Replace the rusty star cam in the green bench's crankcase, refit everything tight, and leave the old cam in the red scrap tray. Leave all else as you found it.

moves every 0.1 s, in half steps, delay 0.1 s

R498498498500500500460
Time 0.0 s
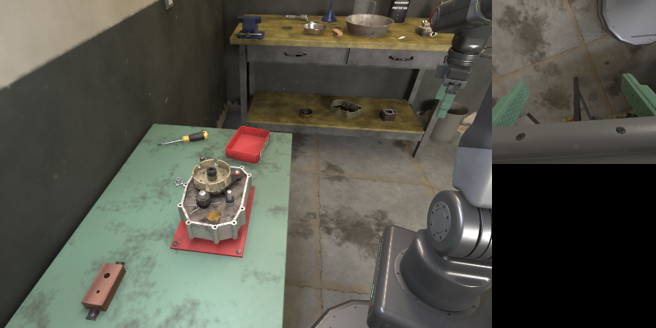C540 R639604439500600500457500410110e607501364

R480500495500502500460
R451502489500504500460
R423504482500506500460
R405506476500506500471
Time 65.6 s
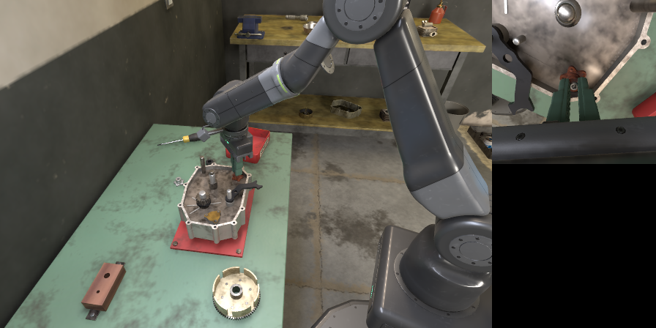C540 R492640412500600500437500578009e543520365

R502504498500394500500
R502504498500394500500
R502504498500394500500
R502504496500394500500
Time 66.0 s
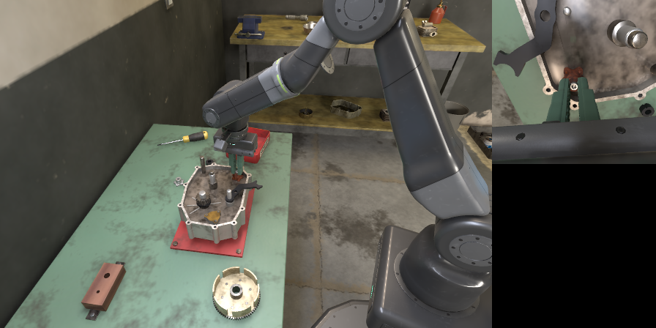C540 R492640412500600500400500500009e543520365

R502504496500394500500
R502504498500394500500
R502504498500394500500
R502504498500394500500
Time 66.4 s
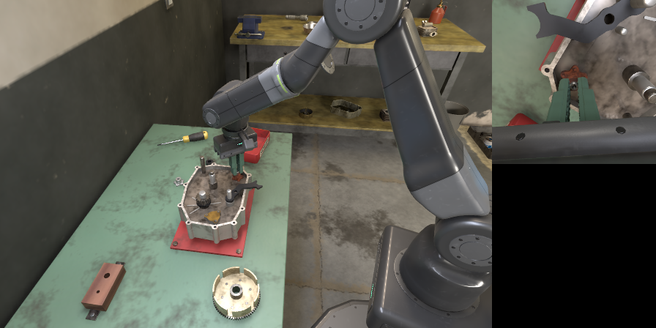C540 R492640412500600500423500436009e543519365

R502504498500394500500
R502504498500396500500
R504504498500396500500
R504504498500394500500
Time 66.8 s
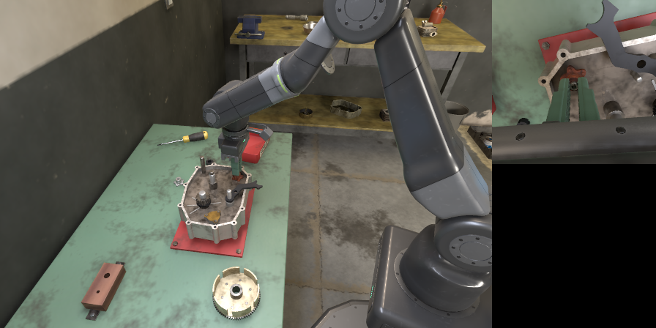C540 R492640412500600500501500400009e543519365

R504504498500394500500
R502504498500394498500
R502504498500394498500
R502504498500394500500
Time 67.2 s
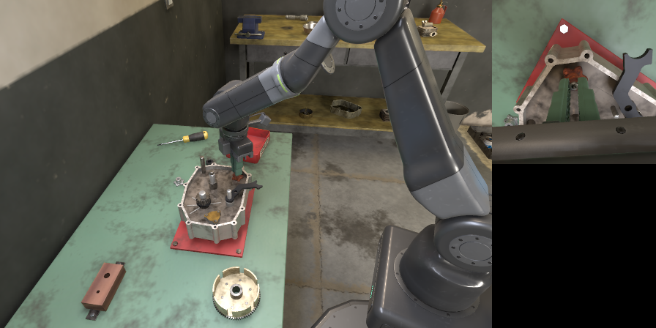C540 R492640412500600500565500424009e543519365

R502504498500394500500
R502504498500394500500
R502504498500394500500
R502504498500394500500
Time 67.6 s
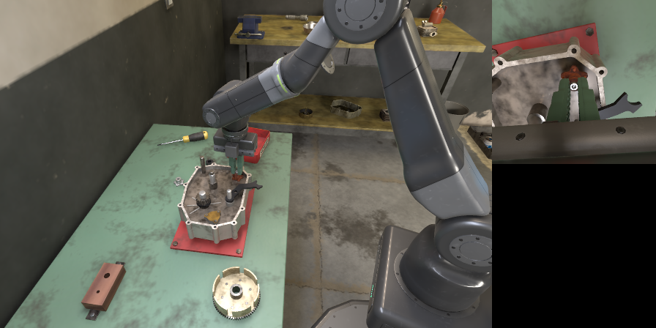C540 R492640412500600500600500493009e543519365

R502504498500394500500
R502504498500394500500
R502504498500402500500
R502504498500438500500
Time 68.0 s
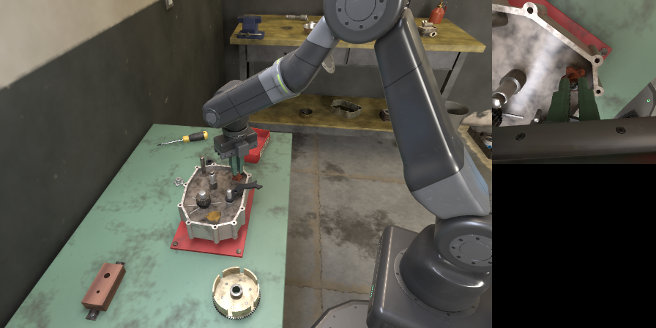C540 R492640412500600500575500566009e543519365

hold
hold
hold
R502500498
R502496498500498500510
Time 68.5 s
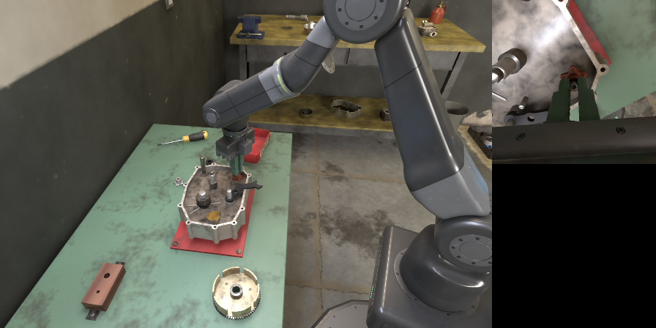C540 R492640412500600500563500578009e543519365

R502496498500498500505
hold
hold
hold
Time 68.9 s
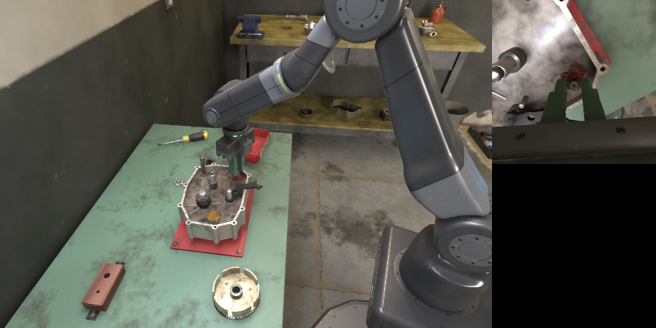C540 R492640412500600500562500578014e544519365

hold
R502500500500506500500
R502498498500544500500
R502498498500584500500
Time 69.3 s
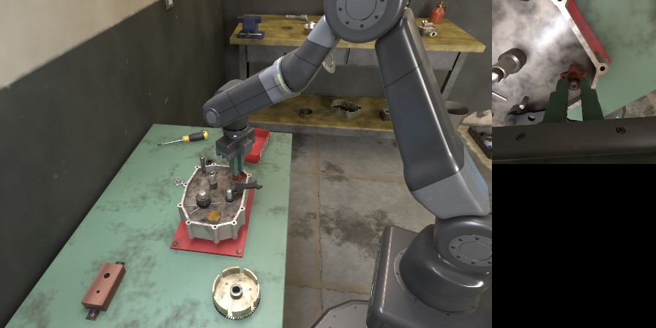C540 R492640412500600500573500569014e543519365

R500498498500600500500
R500500500500602500500
R502500500500602500500
R502498498500604500500
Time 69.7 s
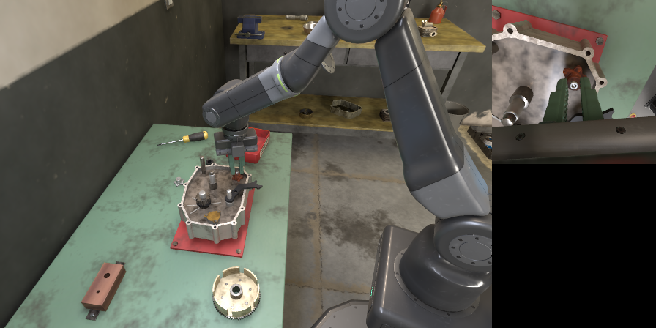C540 R492640412500600500600500498014e543519365

R502498498500604500500
R502498498500602500500
R502498500500602500500
R500498500500604500500
